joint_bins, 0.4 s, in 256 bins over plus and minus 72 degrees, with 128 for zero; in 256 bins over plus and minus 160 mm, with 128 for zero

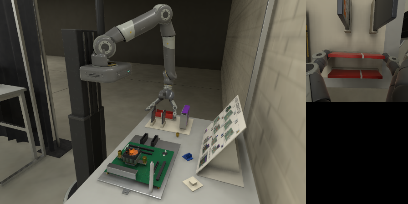R joints -36 55 9 115 -53 37 -107, 374 220 43, -1 -34 -94, -100 -1 2, 129, tips 0 -78 176, 30 121 160, 0 75 179, -30 124 158. Torso joints 956. Base. Camera 674 -950 566, -29 89 -34, 95 32 3

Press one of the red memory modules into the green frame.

128 128 128 128 128 128 128 187 128 145 127 128 119 135 128 105 125 128 121 134 128 128 128 128
